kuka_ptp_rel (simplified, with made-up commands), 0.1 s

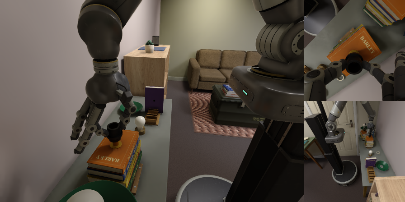R joints -9 34 16 106 -26 47 -27, 553 201 233, 1 0 -100, 68 73 1, 32, tips 0 -29 175, 30 106 171, 0 27 178, -30 104 172. Torso joints 901. Base. Camera 385 532 510, 13 -88 -46, -99 -16 2

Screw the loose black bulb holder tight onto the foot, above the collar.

PTP_REL {A1 -0.01, A2 0.01, A3 -0.02, A4 -0.02, A5 0.02, A6 0.01, A7 0.15}
GRIP(17.1)
SET_ring({ring_x 0.0, ring_y -1.0, ring_z 0.6})
